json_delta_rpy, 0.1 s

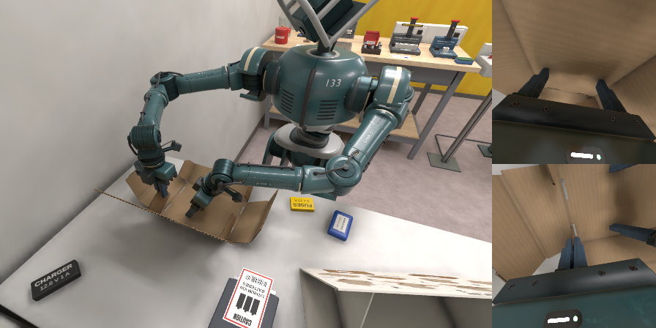R 494 -326 71, 3 -1 -100, -5 100 -1, 3. L 447 -235 18, 3 -52 -85, 100 5 0, 90. Base. Camera 823 128 628, -67 -33 -66, -44 90 0

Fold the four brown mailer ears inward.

{"right": {"position": {"x": -7.3, "y": -0.9, "z": -6.9}, "grip": 0.04}, "left": {"grip": 0.82}}
